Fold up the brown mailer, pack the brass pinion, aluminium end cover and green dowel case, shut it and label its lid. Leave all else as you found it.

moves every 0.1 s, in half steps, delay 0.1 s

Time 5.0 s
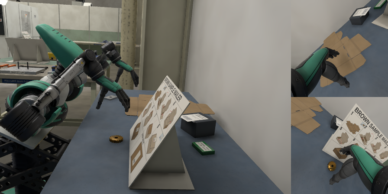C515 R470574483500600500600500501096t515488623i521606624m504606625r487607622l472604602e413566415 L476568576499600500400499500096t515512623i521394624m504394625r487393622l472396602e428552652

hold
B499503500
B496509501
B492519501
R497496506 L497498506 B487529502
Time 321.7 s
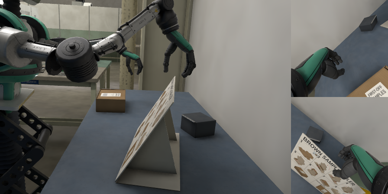C515 R526529458482598499598518505054t515512625i521582625m504582626r487581622l473583610e454518411 L488554596516599498402516512021t515471625i521435626m504435626r487435621l472433610e374524611

R389478494500500490500l500503500e465508423
R395480495502500490500e462482419
R429490498e472480445
R469496500500500500500e488490479
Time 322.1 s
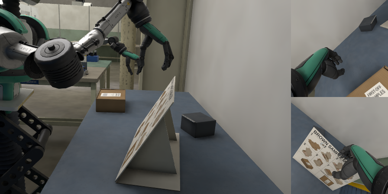C515 R506524456490600500599510505060t515509625i521584625m504584626r487585622l473587609e448519396 L488553596516599498402516512021t515471625i521435626m504435626r487435621l472433610e374524611

hold
hold
R500502500
hold
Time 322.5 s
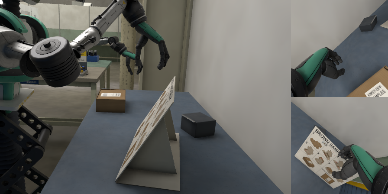C515 R504524456490599499599510505060t515509625i521584625m504584626r487585622l473587609e446518393 L488553596516599498402516512021t515471625i521435626m504435626r487435621l472433610e374524611

hold
hold
hold
hold
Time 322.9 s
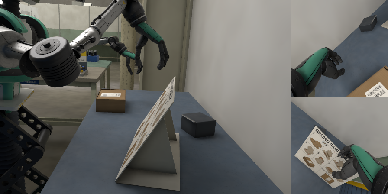C515 R504524456490599499599510505060t515509625i521584625m504584626r487585622l473587609e446518393 L488553596516599498402517512021t515471625i521435626m504435626r487435621l472433610e374524611

hold
hold
hold
hold
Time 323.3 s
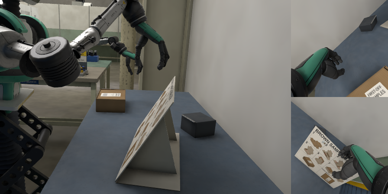C515 R504524456490599499599510505060t515509625i521584625m504584626r487585622l473587609e446518393 L488553596516599498402517512021t515471625i521435626m504435626r487435621l472433610e374524611

hold
hold
hold
hold
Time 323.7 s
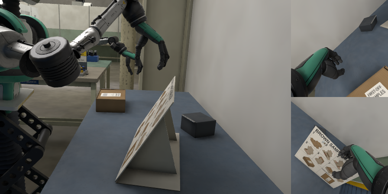C515 R504524456490599499599510505060t515509625i521584625m504584626r487585622l473587609e446518393 L488553596516599498402517512021t515471625i521435626m504435626r487435621l472433610e374524611

done
